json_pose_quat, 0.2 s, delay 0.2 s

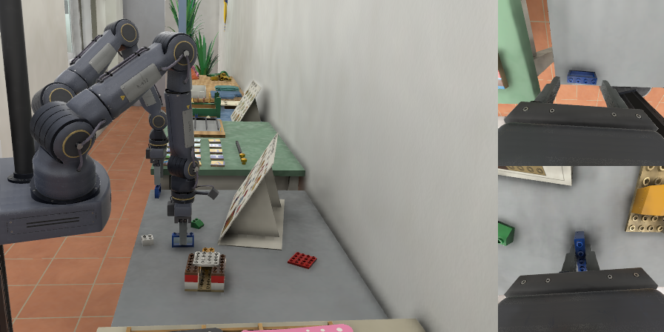R 370 -110 24, 0 0 -100, -31 -95 0, 15. L 406 327 70, 0 0 -100, -36 -93 0, 78. Base. Camera 16 -1290 619, 41 87 -29, 91 -41 4
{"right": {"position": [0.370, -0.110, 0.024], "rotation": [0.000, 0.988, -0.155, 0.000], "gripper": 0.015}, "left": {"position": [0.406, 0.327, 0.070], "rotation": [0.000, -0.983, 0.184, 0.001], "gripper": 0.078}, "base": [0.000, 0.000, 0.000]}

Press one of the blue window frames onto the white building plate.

{"right": {"position": [0.370, -0.113, 0.054], "rotation": [0.001, 0.995, -0.103, 0.002], "gripper": 0.000}}
